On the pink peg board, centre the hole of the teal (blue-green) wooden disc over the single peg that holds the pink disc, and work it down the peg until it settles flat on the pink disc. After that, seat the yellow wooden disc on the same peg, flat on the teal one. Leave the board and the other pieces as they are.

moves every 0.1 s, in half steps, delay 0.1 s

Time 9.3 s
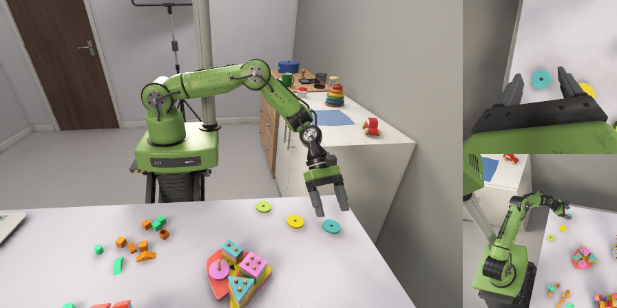C531 R573627375519572434404500473070e520543441

R502538492500500498492
R499528496
R499516498
R500508500
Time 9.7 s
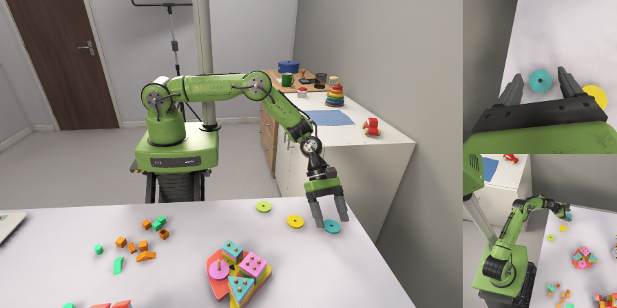C531 R573635373519573434404500473070e521550439

hold
R498500501
hold
R498498501500498500478
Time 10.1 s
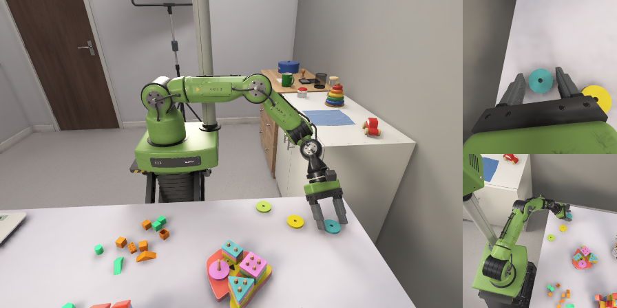C531 R573636373519573434404500473062e521552439

hold
hold
hold
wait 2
R498480501
